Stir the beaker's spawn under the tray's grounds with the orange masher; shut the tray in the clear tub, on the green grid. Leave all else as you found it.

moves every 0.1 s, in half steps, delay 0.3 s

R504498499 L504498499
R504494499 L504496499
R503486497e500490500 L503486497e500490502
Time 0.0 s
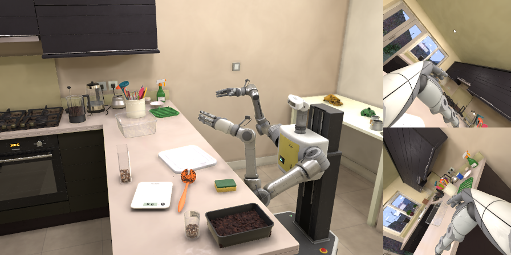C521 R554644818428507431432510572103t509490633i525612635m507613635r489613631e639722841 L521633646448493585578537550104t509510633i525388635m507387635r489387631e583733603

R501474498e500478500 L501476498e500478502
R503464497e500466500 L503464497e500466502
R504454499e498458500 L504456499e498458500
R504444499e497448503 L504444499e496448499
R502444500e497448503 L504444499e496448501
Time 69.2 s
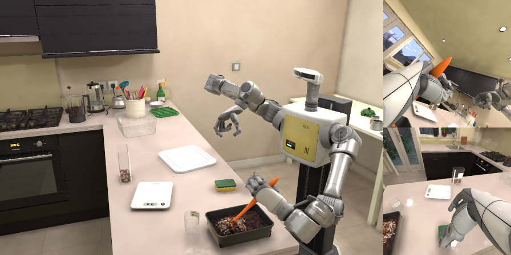C521 R537635576501587452405517527030t514519622i516583623m507547580r489543571e530596676 L555644498479494598580556521000t518454633i525443636m506447634r489445631e635693519

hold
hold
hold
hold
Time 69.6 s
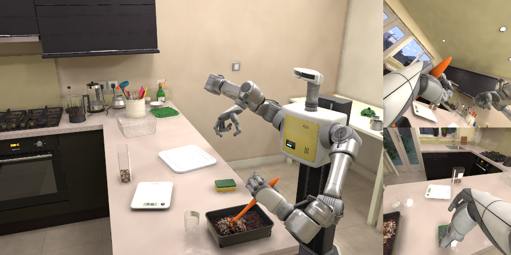C521 R537635576501587452405517527030t514519622i516583623m507547580r489543571e530596676 L555644498479494598580556521000t518454633i525443636m506447634r489445631e635693519

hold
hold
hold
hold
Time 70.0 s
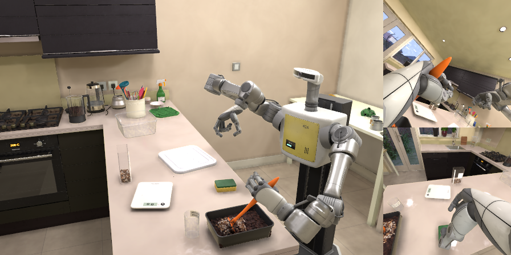C521 R537635576501587452405517527030t514519622i516583623m507547580r489543571e530596676 L555644498479494598580556521000t518454633i525443636m506447634r489445631e635693519

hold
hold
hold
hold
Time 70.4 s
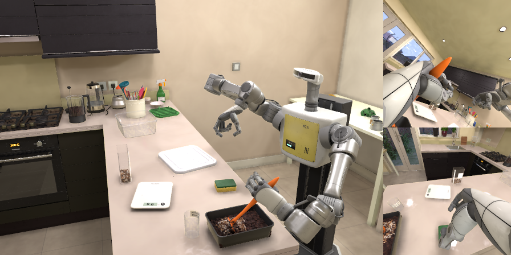C521 R537635576501587452405517527030t514519622i516583623m507547580r489543571e530596676 L555644498479494598580556521000t518454633i525443636m506447634r489445631e635693519

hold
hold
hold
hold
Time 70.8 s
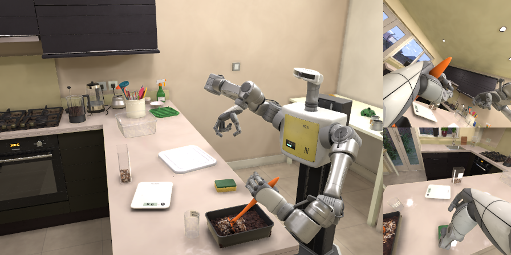C521 R537635576501587452405517527030t514519622i516583623m507547580r489543571e530596676 L555644498479494598580556521000t518454633i525443636m506447634r489445631e635693519

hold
R501502494497496503500t500502500i500498500
R499504480493490506500t501505500i501495500
R499510459490482509500
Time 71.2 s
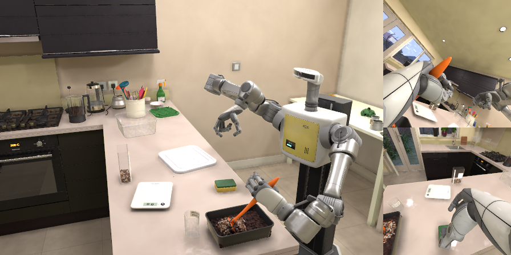C521 R537635576501587452405517527030t514519622i516583623m507547580r489543571e530596676 L555644498479494598580556521000t518454633i525443636m506447634r489445631e635693519

R499514443484474512500i500496500
R498518433481470515500t500502500
R498518431479468517500t500502500i500497500
R498518429477468518500t500501500i500500501
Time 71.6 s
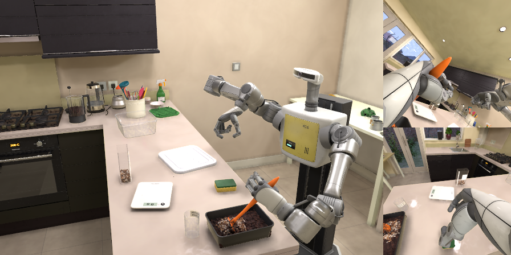C521 R537636572502586448403514521024t515522622i517579623m507547580r489543571e529598675 L555644498479494598580556521000t518454633i525443636m506447634r489445631e635693519

R498518429477468518500e485552479
R497518427477468516500i500501500e487552478
R497518427477468516500
R497518427477468516500
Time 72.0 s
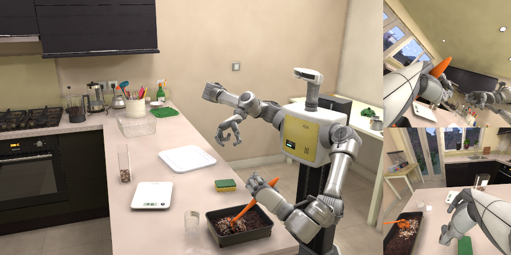C521 R536639556505579439400504498020t515525622i517576623m507547580r489543571e526607670 L555644498479494598580556521000t518454633i525443636m506447634r489445631e635693519

R495518427477468518500
R495518427477468518500
R495518427477468516500
R495518425477468516500e498572467
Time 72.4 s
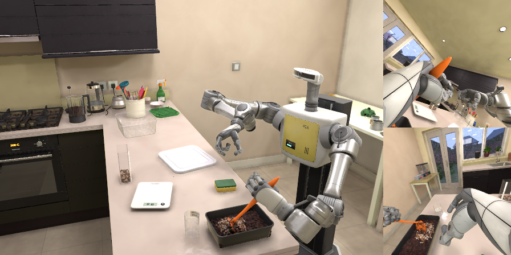C521 R536643540511571430403491476021t515524622i517577623m507547580r489543571e523617665 L555644498479494598580556521000t518454633i525443636m506447634r489445631e635693519

R495518425477468516500e503574462
R497518425477468516500e508576457 Lt500498499
R497520427477470516500
R504526423480474513500
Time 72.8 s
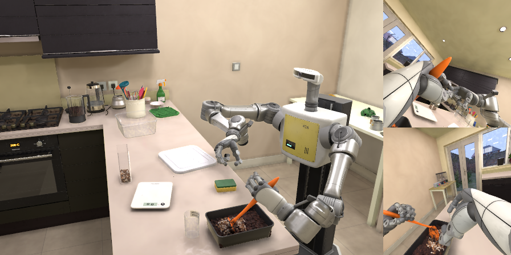C521 R535646524520563425413476457021t515524622i517577623m507547580r489543571e523630659 L555644498479494598580556521000t518454633i525443636m506447634r489445631e635693519

R512536421486482510500
R524544418491490504500
R529548423494496501500
R527540440e546544436
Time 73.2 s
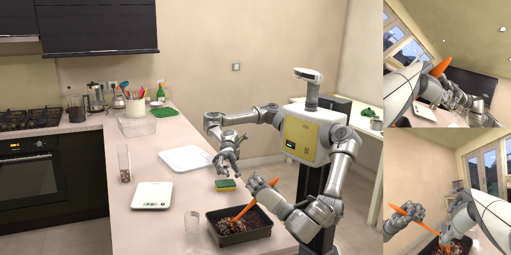C521 R535651508530555422427461444021t515524622i517577623m507547580r489543571e525644649 L555644498479494598580556521000t518454633i525443636m506447634r489445631e635693519

R517526461e535526455
R508510484e521516475
Re511512485
hold
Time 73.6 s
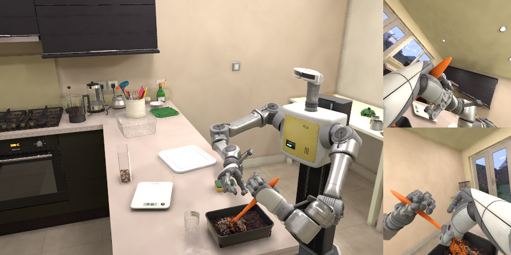C521 R540660493533553422431457442021t515525622i517577623m507547580r489543571e534656634 L555644497479494598580556521000t518454633i525443636m506447634r489445631e635693519

hold
hold
hold
hold
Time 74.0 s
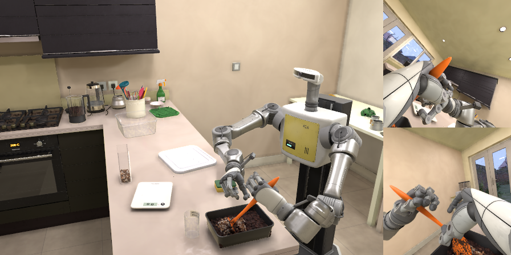C521 R541662490532553421430457443021t515524622i517577623m507547580r489543571e536657632 L555644498479494598580556521000t518454633i525443636m506447634r489445631e635693519

R502500500t500503500i500497500
R504504493498502500500t501505500i501495500
R508512484498504500500t501505500
R513518476496506501500t501505500i501496500
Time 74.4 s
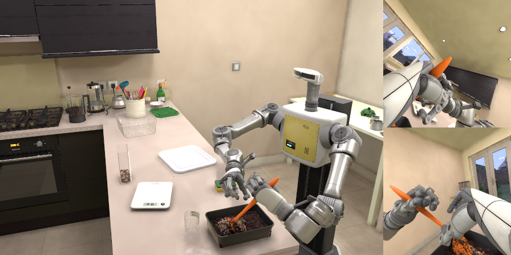C521 R541662490532553421430457443021t515524622i517577623m507547580r489543571e536657632 L555644498479494598580556521000t518454633i525443636m506447634r489445631e635693519

R514518474496506501500t500503499i500497499
R515518476496506499500t500501500i499499500
R510512481496504499500t500502500i500498500
R507508488t500506498i501494498m500500497r500500498
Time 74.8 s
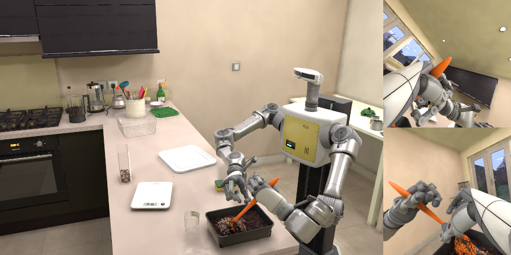C521 R542664486530552420429456445013t516530622i518572623m507547580r489543571e540661628 L555644498479494598580556521000t518454633i525443636m506447634r489445631e635693519

R503502497498502500500t500501500i500499500m499500500r500500501
Rt500498501m500500501r500500501
hold
hold
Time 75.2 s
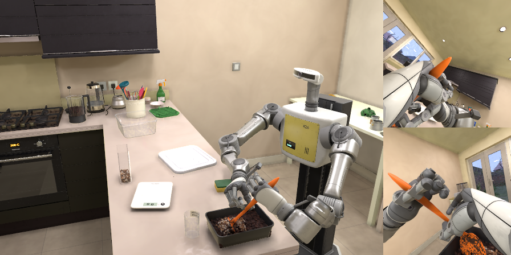C521 R544667481528550418428455448008t517533622i518568623m507547579r489543570e546667623 L555644498479494598580556521000t518454633i525443636m506447634r489445631e635693519

hold
hold
R501496504
R501494504
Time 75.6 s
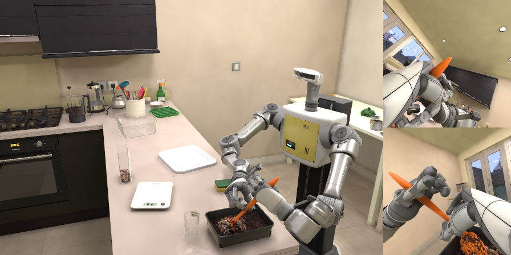C521 R545668481528550418427455448010t517532622i518569623m507547580r489543571e546668623 L555644498479494598580556521000t518454633i525443636m506447634r489445631e635693519

hold
hold
hold
Rt500502500i500499501
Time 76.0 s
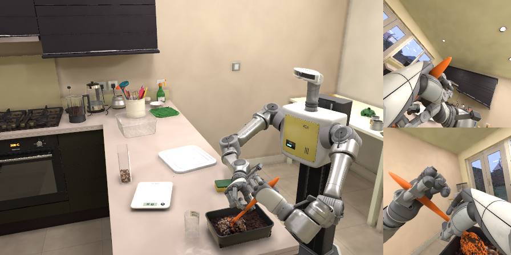C521 R545667481528550418427455448010t517532622i518569623m507547580r489543571e546668623 L555644498479494598580556521000t518454633i525443636m506447634r489445631e635693519

Rt501505500i501496501
Rt501506500i501495500
Rt501506500i501494500
Rt501505500i500494500
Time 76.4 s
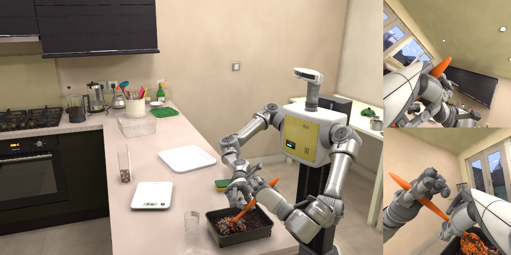C521 R545667481528550418427455448010t517532623i518569624m507547580r489543571e546667623 L555644498479494598580556521000t518454633i525443636m506447634r489445631e635693519

Rt500501500i500494500
Rt500503499i500497498
Rt501507497i501495496m500500497r500500498
Rt501511496i502492495r500500497
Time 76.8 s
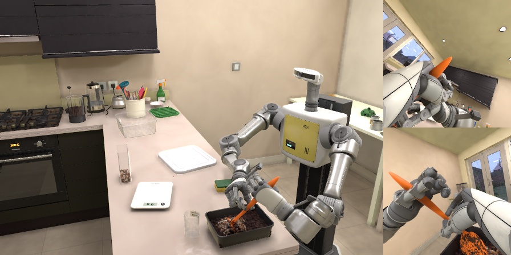C521 R545667481528550418427455448001t518538623i519563625m507547580r489543571e546667623 L555644498479494598580556521000t518454633i525443636m506447634r489445631e635693519

Rt501510496m500500496r500500497
Rt501510497m500500497r500500497
Rt501509497m500500497r500500497
Rt501509497m500500497r500500497
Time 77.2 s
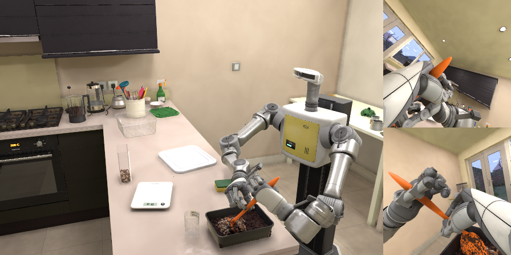C521 R545667481528550418427455448000t518539622i519562624m507547578r489543569e546667623 L555644498479494598580556521000t518454633i525443636m506447634r489445631e635693519

hold
Rt501509497m500500497r500501497
hold
Rt501509497m500500497r500501497
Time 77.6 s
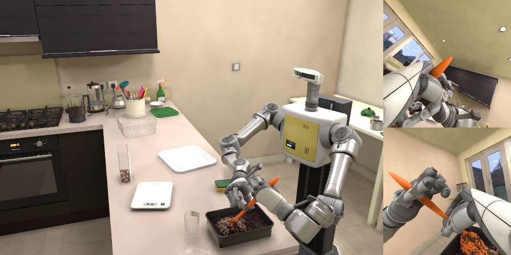C521 R545667481528550418427455448000t518539622i519562624m507547574r489543566e546667623 L555644498479494598580556521000t518454633i525443636m506447634r489445631e635693519

hold
Rt501509497m500501498r500501498
hold
hold
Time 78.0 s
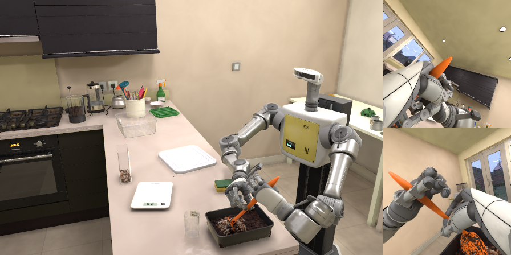C521 R545667481528550418427455448000t518539622i519562624m507547570r489545562e546667623 L555644498479494598580556521000t518454633i525443636m506447634r489445631e635693519

hold
hold
hold
hold
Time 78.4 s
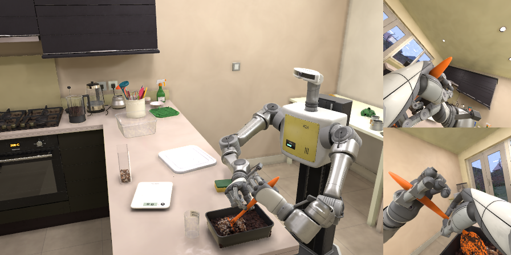C521 R545667481528550418427455448000t518539622i519562624m507548569r489546561e546667623 L555644498479494598580556521000t518454633i525443636m506447634r489445631e635693519

hold
hold
hold
hold
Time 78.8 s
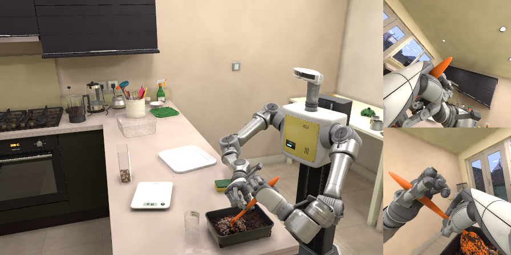C521 R545667481528550418427455448000t518539622i519562624m507548569r489546560e546667623 L555644498479494598580556521000t518454633i525443636m506447634r489445631e635693519

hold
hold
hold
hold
